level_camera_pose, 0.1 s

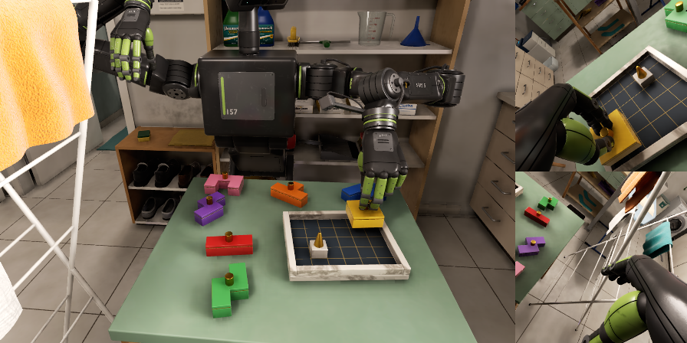R -278 164 838, 0 100 0, -10 0 -100, 96, tips 15 -12 123, 21 106 124, 4 106 125, -13 107 122, -28 104 102. L 207 365 558, -2 100 0, 9 0 100, 7, tips 15 -34 124, 24 -56 125, 6 -55 125, -10 -42 58, -22 -41 52. Base. Camera 446, -1 47 88, 100 2 0
R431541460500600500490500400096t500500500i500500500m500500500r500500500l500500500 L552591389498600500509500600007t500500500i500500500m500500500r500500500l500500500 B500500500

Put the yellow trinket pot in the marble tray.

L552592389495600499509501600000t502492498i500505498m500503499r500501500
